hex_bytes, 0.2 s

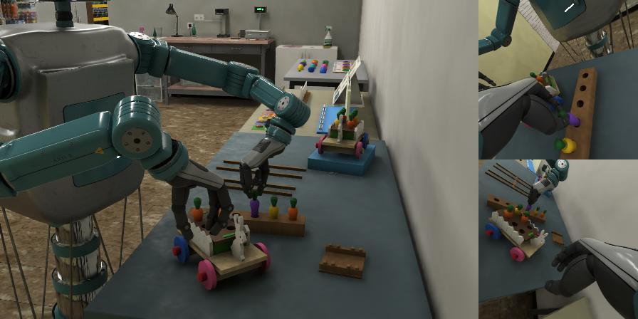R -64 360 709, 0 100 1, 81 -1 58, 30, tips 15 25 124, 24 69 125, 6 69 125. L 38 452 1089, 0 100 0, 80 0 60, 4, tips 15 -33 124, 16 -60 125, 7 -44 65. Base. Camera 1403, 0 32 95, 100 0 0

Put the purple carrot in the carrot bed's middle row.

800800800800800800B0A8008008008008008008008008007C17F16558007FE7E4FFF800800800800800800800800800800800800
